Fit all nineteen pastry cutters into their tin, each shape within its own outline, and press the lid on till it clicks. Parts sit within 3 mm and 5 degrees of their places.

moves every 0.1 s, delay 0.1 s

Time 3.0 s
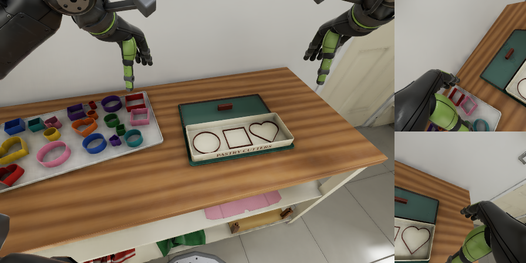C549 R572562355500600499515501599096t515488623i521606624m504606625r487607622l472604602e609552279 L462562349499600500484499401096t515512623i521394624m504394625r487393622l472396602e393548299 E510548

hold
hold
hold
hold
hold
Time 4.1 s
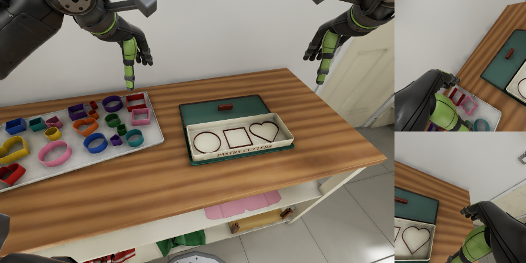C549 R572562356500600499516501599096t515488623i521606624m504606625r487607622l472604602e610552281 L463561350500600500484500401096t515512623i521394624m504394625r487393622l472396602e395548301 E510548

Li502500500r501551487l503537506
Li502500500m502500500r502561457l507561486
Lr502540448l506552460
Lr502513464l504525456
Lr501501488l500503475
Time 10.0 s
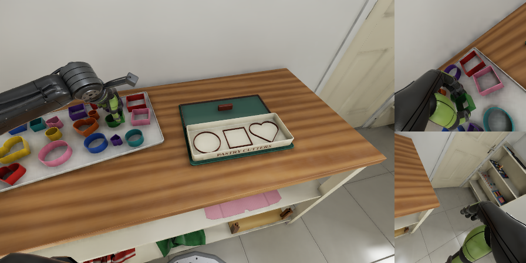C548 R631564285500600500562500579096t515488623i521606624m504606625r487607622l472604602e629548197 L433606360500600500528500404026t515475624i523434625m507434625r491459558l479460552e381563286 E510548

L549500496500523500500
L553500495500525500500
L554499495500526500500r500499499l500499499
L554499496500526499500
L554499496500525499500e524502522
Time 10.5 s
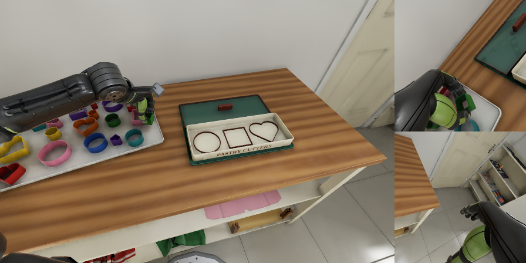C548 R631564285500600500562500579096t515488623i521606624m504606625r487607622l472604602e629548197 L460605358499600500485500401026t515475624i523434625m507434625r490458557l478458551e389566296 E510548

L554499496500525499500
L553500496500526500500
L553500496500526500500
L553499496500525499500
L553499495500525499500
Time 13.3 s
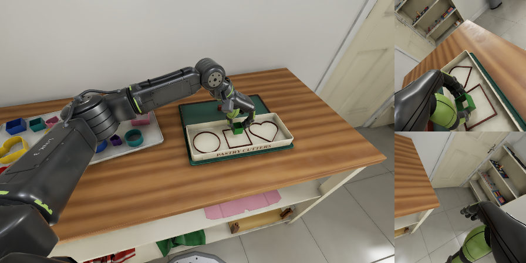C548 R631564285500600500562500579096t515488623i521606624m504606625r487607622l472604602e629548197 L533612354500600500402500479026t515475624i523434625m507434625r490458556l478458551e441572319 E510548

L503503500501500501500
L501503500
L500504500
L499505499
L499504499
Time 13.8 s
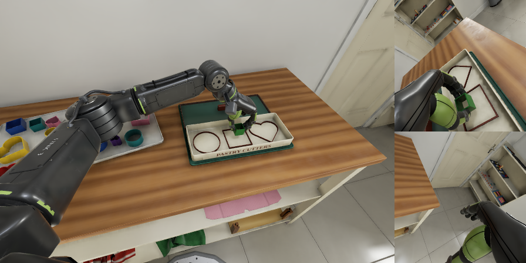C548 R631564285500600500562500579096t515488623i521606624m504606625r487607622l472604602e628548197 L534614354498600500402498479026t515475624i523434625m507434625r490458556l478458551e443572319 E510548

L499504499
L499504499
L499504499
L499504500t502487497i500506499m499507498r500499500
L499504500
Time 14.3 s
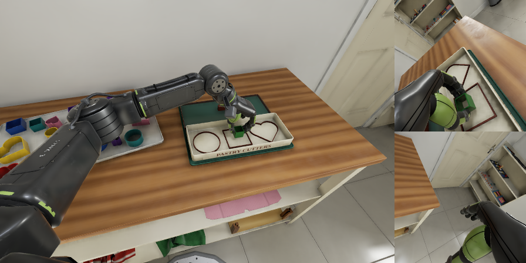C548 R631564285500600500562500579096t515488623i521606624m504606625r487607622l472604602e629548197 L534617354498600501402498479026t515475624i523434625m507434625r490458556l478458551e443574318 E510548

L499504499
L499504499
L499504499
L499504499
L499503499
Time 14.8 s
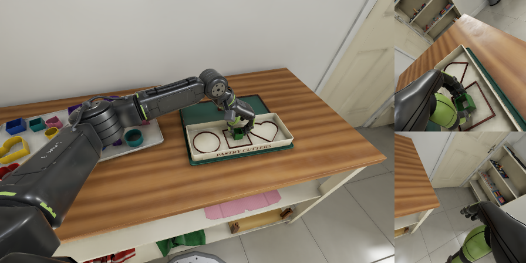C548 R631564285500600500562500579096t515488623i521606624m504606625r487607622l472604602e629548197 L534620354498600501402498479026t516475624i524434625m506434625r490457556l478458551e443576318 E510548

hold
hold
hold
Lt500493499i500503499m500503499
Lt499500500i500501500m500501500
Lt500502500i500498500m500498500
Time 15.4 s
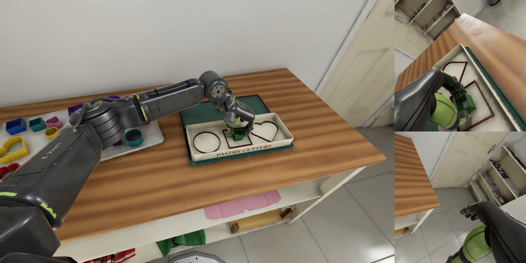C548 R631564285500600500562500579096t515488623i521606624m504606625r487607622l472604602e629548197 L534621354498600501402498479026t516475624i524434625m506434625r490457556l478458551e443576318 E510548

Lt500504500i500495500m500496500
Lt500505500i500492500m500493500r500501502l500501501
Lt500503500i500495500r500500504l501502505
Lt500501500r500501503l500501503
Lt500499500r500502506l501502505
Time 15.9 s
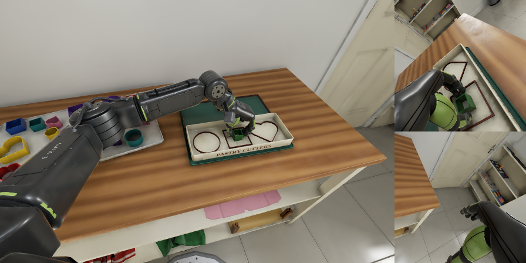C548 R631564285500600500562500579096t515488623i521606624m504606625r487607622l472604602e629548197 L534621354498600501402498479039t515480625i524427626m506427626r490458559l478459554e443576318 E510548

L499496499500500499500r500502505l500501504
L499491499r500501505
L499484500499500499500l500500502
L499475500
L498473500t500505500i500495500m500495500e497484503
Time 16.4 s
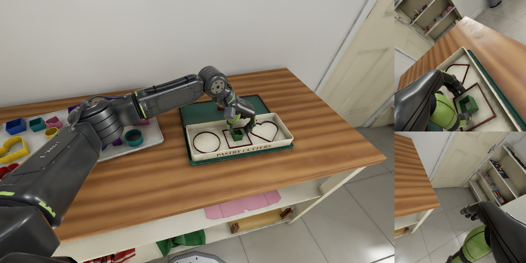C548 R631564285500600500562500579096t515488623i521606624m504606625r487607622l472604602e629548197 L534616354500600500402499479038t515480625i524427626m506427626r490460565l478461559e443575318 E510548

L496476500500499500500l501500501
L489484500500497500500
L477492501500493500500
L462497502500489500500
L449499502500485499500
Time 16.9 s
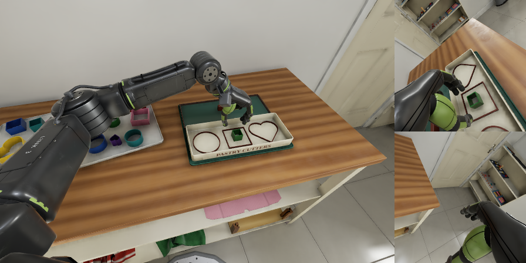C548 R631564285500600500562500579096t515488623i521606624m504606625r487607622l472604602e628548197 L527607355500600500404499471048t515484625i524422626m506422626r490460566l479461560e437569319 E510548

L441499503500482500500
L438499504500481500500e448496483
L437499504500481500500
L437499503500480500500
L437500504499480501500
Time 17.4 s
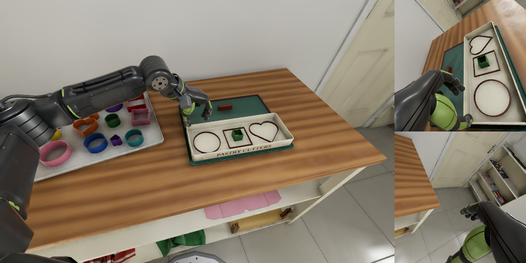C548 R631564285500600500562500579096t515488623i521606624m504606625r487607622l472604602e629548197 L495607357500600501420501440048t515484625i524422626m506422626r490460566l479461560e409569310 E510548

L437499504499481501500
L437499504500481500500
L436499504500480500500e465490468
L436500505500480501500e469489468
L437499505500481501500e474491469
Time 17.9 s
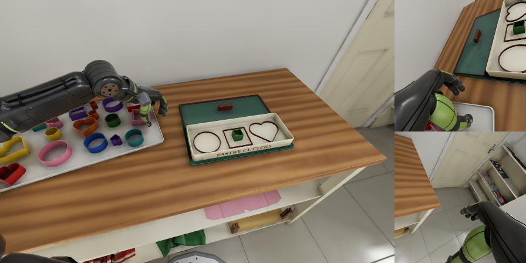C548 R631564285500600500562500579096t515488623i521606624m504606625r487607622l472604602e629548197 L460607359500600500449500414048t515484625i524422626m506422626r490460566l479461560e387566294 E510548

L437499504499481500500e477491469
L437499504500481500500e481491471
L437500505500480501500e483491472
L437500505500480501500
L437499505500480500500
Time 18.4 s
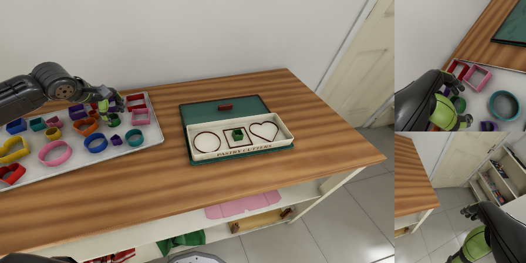C548 R631563285500600500562500579096t515488623i521606624m504606625r487607622l472604602e629547197 L425607361500600500484500401048t515484625i524422626m506422626r490460566l479461560e376561277 E510548

L437499505500480500500
L437500505500481501500
L438500505500481501500
L438499505500480500500
L437499505500480500500
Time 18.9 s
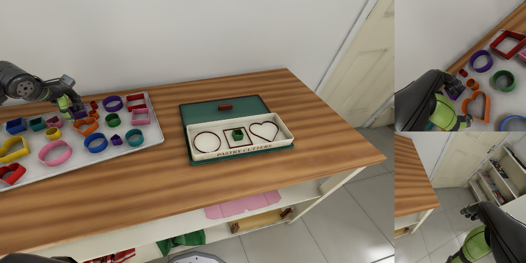C548 R631563285500600500562500579096t515488623i521606624m504606625r487607622l472604602e629548197 L390607363500600500522500402048t515484625i524422626m506422626r490460566l479461560e371557267 E510548

L437500505500481501500
L438499505500481501500
L443499504500482501500
L450499504500484501500
L462501503500488501500
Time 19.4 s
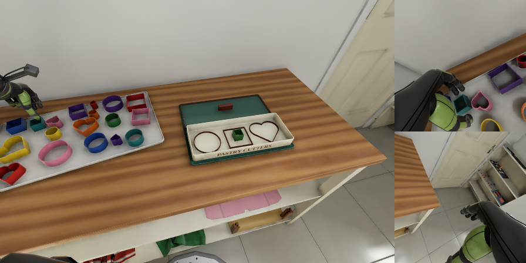C548 R631563285500600500562500579096t515488623i521606624m504606625r487607622l472604602e629548197 L356607365501600499555499416048t515484625i524422626m506422626r490460566l479461560e372558267 E510548

L477503503501492501500
L489506502501496501500
L497509500
L501509500
L501506500
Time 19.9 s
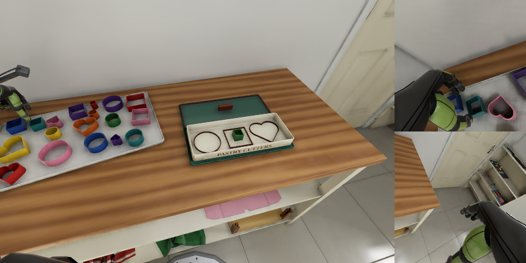C548 R631563285500600500562500579096t515488623i521606624m504606625r487607622l472604602e629548197 L347611366500600500563500422048t515484625i524422626m506422626r490460566l479461560e373559271 E510548

L501503500
L500501500
hold
L501499500
hold
L501500500500502500500
L502503500500506500500
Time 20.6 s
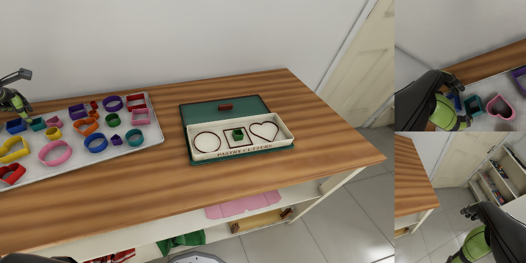C548 R631563285500600500562500579096t515488623i521606624m504606625r487607622l472604602e629548197 L347613366500600500563500422048t515484625i524422626m506422626r490460566l479461560e373560271 E510548

L502508500500508500500
L501513499500506500500
L501515500500503500500e500499501
L501515500
L501511500
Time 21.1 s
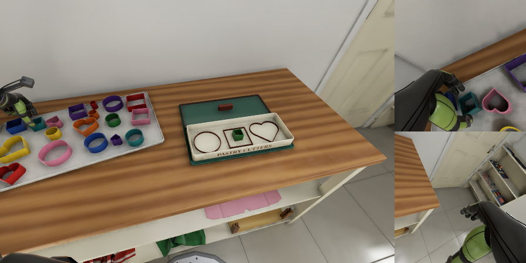C548 R631563285500600500562500579096t515488623i521606624m504606625r487607622l472604602e629548197 L348618366500600500555500417048t515484625i524422626m506422626r490460566l479461560e373560270 E510548

L501508500
L500503500t500493500i499506500m500505500
hold
Li500506500m500505500
Lt500495500i500506500m500506500
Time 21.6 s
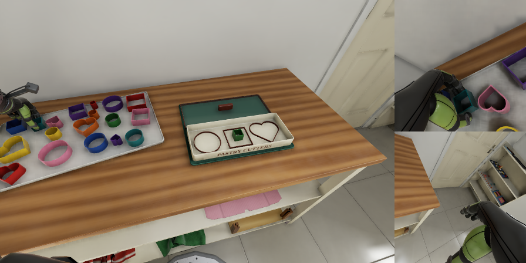C548 R631563285500600500562500579096t515488623i521606624m504606625r487607622l472604602e629548197 L348622366500600500555500416039t515480625i523426626m506425626r490460566l479461560e373561271 E510548

Lt500499500i500501500m500501500
Lt500493499i500502499m500502499r500500499l500500499
Lt501488497i499504498m500504498r500500497l500500497
Lt501486497i499506499m500506498
L501496500r500500497l501500497
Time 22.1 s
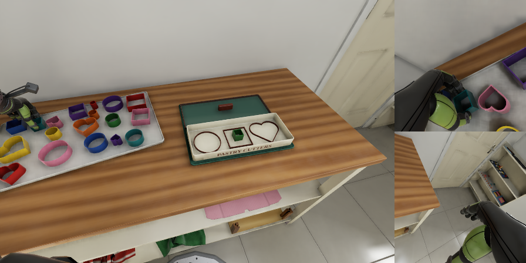C548 R631563285500600500562500579096t515488623i521606624m504606625r487607622l472604602e629548197 L348622366500600500555500417035t515478624i524428625m506428625r490460564l479461558e373561271 E510548

L501489500i499508499m500507498r500500497
L500479500r500500497l501499498
L500468501r500500497l500500498
L503466500499501500500
L506470500500502500500t501487497r500499497l500500498
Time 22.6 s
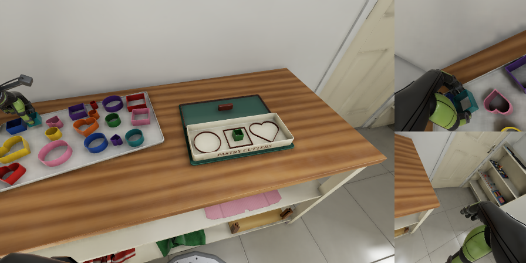C548 R631563285500600500562500579096t515488623i521606624m504606625r487607622l472604602e629548197 L348614366500600500555500417035t515478624i523428626m506428625r491460560l479460554e373559270 E510548

L514480499500504500500
L527490498500508500500
L541497497500512500500r499499499l500499499
L553499496500515500500
L560499495500518500500
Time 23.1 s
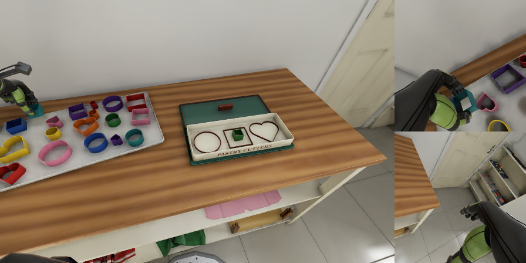C548 R631563285500600500562500579096t515488623i521606624m504606625r487607622l472604602e629548197 L359605365500600500544500410035t515477624i523428626m506428625r490459557l479460552e371557267 E510548

L563500496499519499500r500499499l500499499
L562500496499518499500
L562500496500519499500
L562500495500519499500
L562499495500518499500
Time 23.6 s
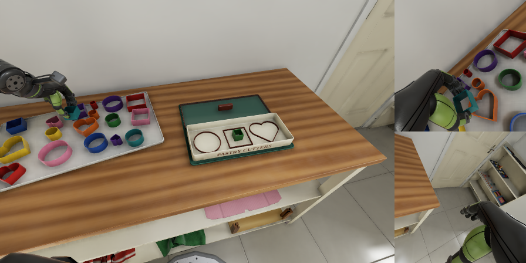C548 R631563285500600500562500579096t515488623i521606624m504606625r487607622l472604602e629548197 L396605363500600500507500400035t515477624i523428626m506428625r490458556l478458551e372558267 E510548

L562499496500518500500e507505518
L562500496499519500500e509505521
L562499496499519499500e510505522
L562500495500518499500
L561500495500518500500
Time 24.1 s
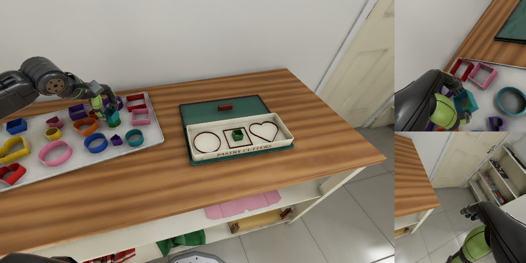C548 R631564285500600500562500579096t515488623i521606624m504606625r487607622l472604602e629548197 L427605361500600500475500403035t515477624i523428626m506428625r490458556l478458551e375560277 E510548

L561499496500519500500
L562499496500519499500
L561499495500518499500
L560499495500518499500e530504532
L561499496500518499500
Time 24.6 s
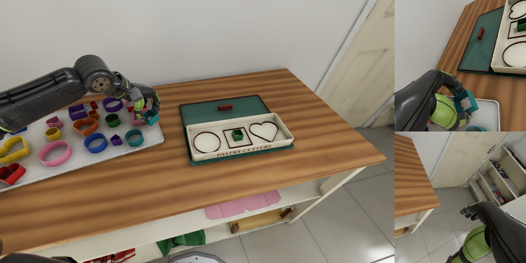C548 R631564285500600500562500579096t515488623i521606624m504606625r487607622l472604602e629547197 L462605359500600500443500418035t515477624i523428626m506428625r490458556l478458551e387566293 E510548

L561499496500518500500
L561500495500518500500
L561500495500519499500
L560499495501519499500
L560499495501518499500
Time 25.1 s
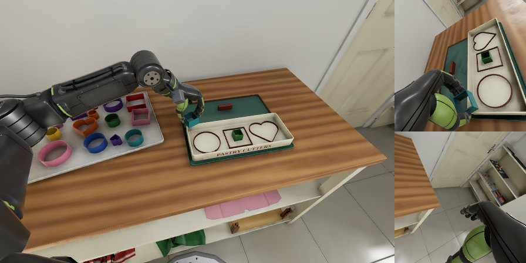C548 R631564285500600500562500579096t515488623i521606624m504606625r487607622l472604602e629548197 L496605357499600499418499443035t515477624i523428626m506428625r490458556l478458551e409568310 E510548

L560499495500518499500e552499518
L556499495500517500500e552496514
L549498496501514499500
L536501496501511499500
L521504497500507499500
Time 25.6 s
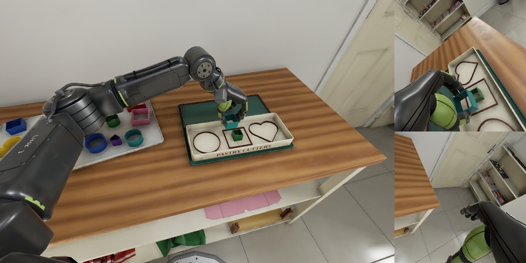C548 R631564285500600500562500579096t515488623i521606624m504606625r487607622l472604602e628548197 L528605355499600500404499473035t515477624i523428626m506428625r490458556l478458551e436568319 E510548

L509508499500503499500
L502511499
L499510499
L499507500
L499504500
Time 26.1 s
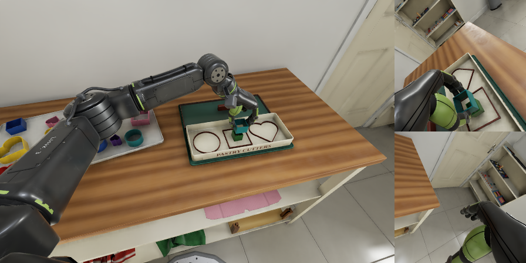C548 R631564285500600500562500579096t515488623i521606624m504606625r487607622l472604602e629548197 L534610354500600500402500479035t515477624i523428626m506428625r490458556l478458551e442571319 E510548

hold
hold
hold
L498500499
L497502499500499499500
L497503499
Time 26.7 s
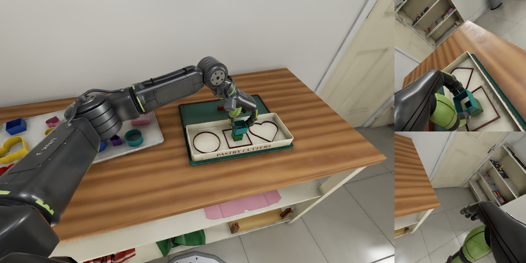C548 R631564285500600500562500579096t515488623i521606624m504606625r487607622l472604602e628548197 L534612355501600500402501479035t515477624i523428626m506428625r490458556l478458551e442572319 E510548

L498503499500499499500
L499504498500500499500
L499504498
L499504499
L499504500
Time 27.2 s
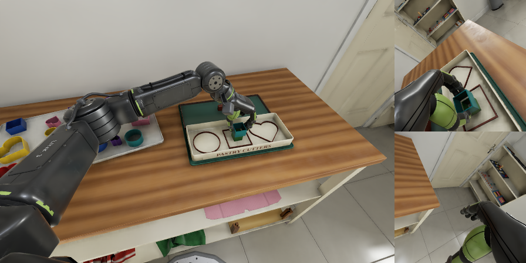C548 R631564285500600500562500579096t515488623i521606624m504606625r487607622l472604602e629548197 L534614354502600500402502478035t515477624i523428626m506428625r490458556l478458551e441574318 E510548

L499504499
L499504499
L499504499
L499503500
L499503499
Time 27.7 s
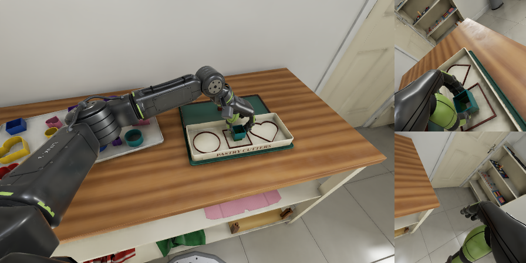C548 R631564285500600500562500579096t515488623i521606624m504606625r487607622l472604602e629548197 L534617354502600499402502478035t515477624i523428626m506428625r490458556l478458551e441575318 E510548

L499504499
L499504499
L499504499
L499504499
L499504500
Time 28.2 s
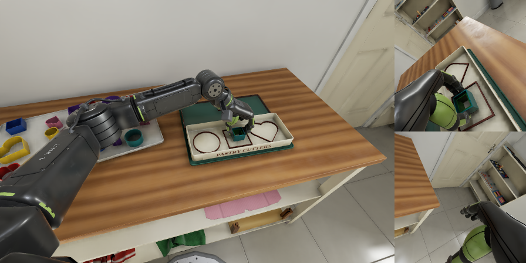C548 R631564285500600500562500579096t515488623i521606624m504606625r487607622l472604602e629548197 L534620354502600499402502478035t515477624i523428626m506428625r490458556l478458551e441577318 E510548

L499503500
hold
hold
Lt500490498i500506499m500504499r500499500
Lt500497500i500502500m500502500r500499500
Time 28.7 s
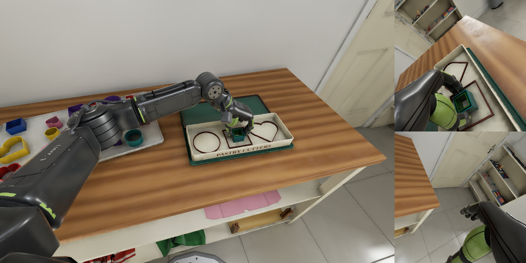C548 R631564285500600500562500579096t515488623i521606624m504606625r487607622l472604602e629548197 L534621354502600500402502478035t515478624i523428626m506428625r490457556l478458551e441578317 E510548

Lt500501500i500499500m500499500r500501500
Lt500503500i500497500m500497500r500501500
Lt500505500i500495500m500495500
Lt500505500i500495500m500495500r500501504l500502504
Li500497500m500498500l500501503
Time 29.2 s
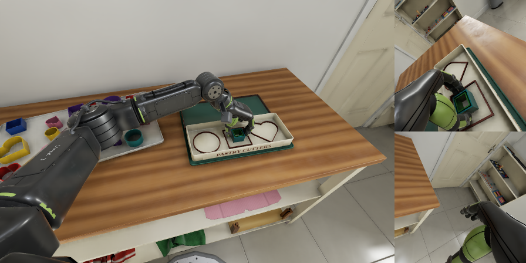C548 R631564285500600500562500579096t515488623i521606624m504606625r487607622l472604602e629548197 L534621354502600500402502478045t515483625i524423626m506423626r490458557l478459552e441578317 E510548

Lr500501507l501502506
L499498499
L499493499500500501500r500500504l501501504
L499487499501500502500l500500502
L500479499r500500502
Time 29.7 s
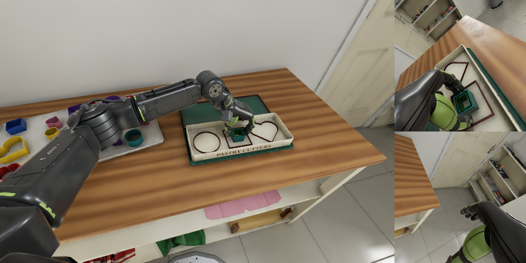C548 R631564285500600500562500579096t515488623i521606624m504606625r487607622l472604602e629548197 L534619354501600500402501478047t515484624i524422626m506422626r490459564l479461558e441577318 E510548

L499473499t500505500i500495500m500494500l500500501e501482505
L498474500e499483504
L493480500500498500500e496490502
L483488500499495500500
L470495501500492500500
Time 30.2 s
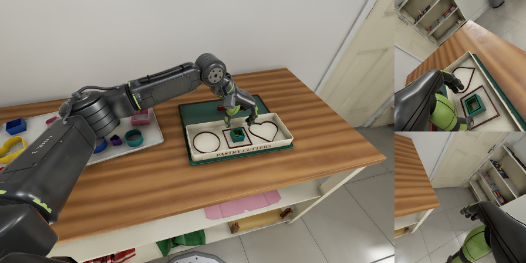C548 R631564285500600500562500579096t515488623i521606624m504606625r487607622l472604602e628548197 L532608354500600500403500476057t515489624i524417626m506417626r490460566l479461560e440570319 E510548

L454499502500487500500
L443499502500484500500
L437499502500483500500
L436499502499482500500e447495480
L436499503499482500500
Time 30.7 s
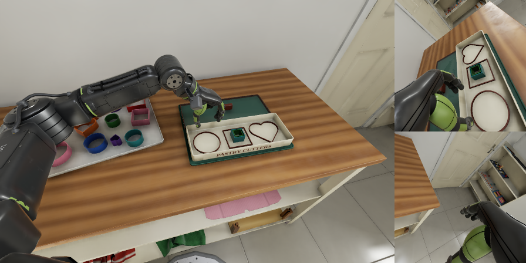C548 R631564285500600500562500579096t515488623i521606624m504606625r487607622l472604602e629547197 L504608356500600500413500450057t515489624i524417626m506417626r490460566l479461560e417571314 E510548

L436499503500482500500
L435499503500481501500
L435499503500482501500
L435499503500482500500
L435500503499481500500
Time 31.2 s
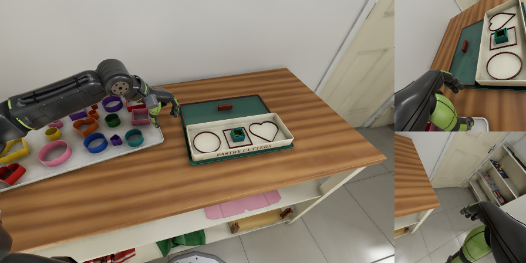C548 R631564285500600500562500579096t515488623i521606624m504606625r487607622l472604602e629548197 L468607357500600500436500423057t515489624i524417626m506417626r490460566l479461560e392567298 E510548

L436500504499481500500e472487467
L436499504500482501500
L436499504500482501500
L435500503500482500500
L435499504500482500500
